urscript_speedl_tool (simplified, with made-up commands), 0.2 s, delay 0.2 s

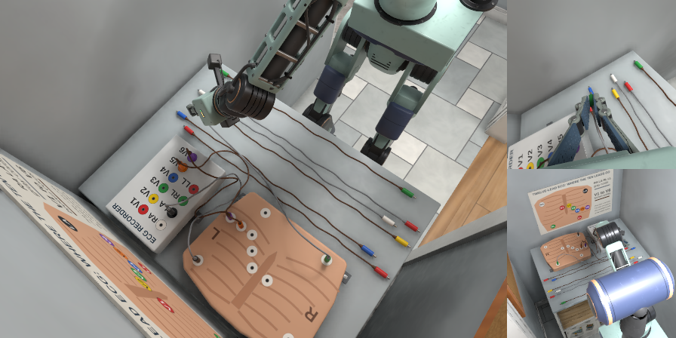R -177 720 470, -52 74 42, 76 17 63, 11. Base. Camera 828, -5 92 39, 100 5 0

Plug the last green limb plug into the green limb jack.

speedl(in_tool([0.003, -0.071, -0.117, -0.06, -0.44, 0.53]), a=5)
rq_move(255)
set_base([0.000, 0.000, 0.00])
